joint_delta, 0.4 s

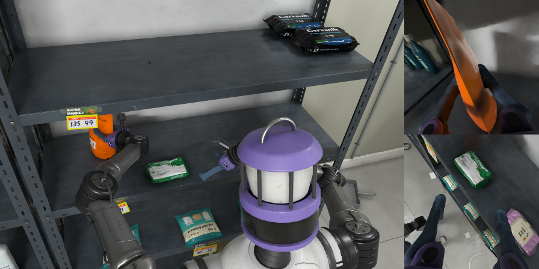R joints 68 27 -53 116 -122 88 32, 502 -37 126, 49 43 -76, 66 -75 0, 100. L joints 96 18 -119 56 -159 68 107, 804 310 128, 81 57 -13, 58 -82 0, 22. Torso joints 267. Camera -294 299 975, 73 -27 -63, -30 -95 5

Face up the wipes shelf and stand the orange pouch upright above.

R499501500501500500500501 L546533513572513536474496
